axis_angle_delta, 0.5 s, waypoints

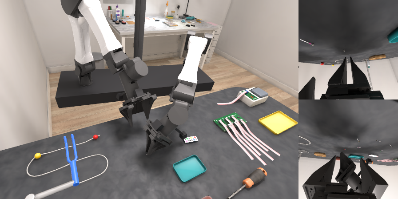R 389 -98 74, 70 23 -67, -32 95 0, 73. L 508 -87 30, 19 -73 -65, 97 23 4, 12. Camera 815 -232 548, -72 28 -63, 29 95 9

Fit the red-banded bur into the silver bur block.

right position: 0.0 0.0 0.0; rotation: -0.83 0.40 0.38 0.1
left position: -0.9 0.7 -1.7; rotation: 0.61 0.79 0.04 3.2
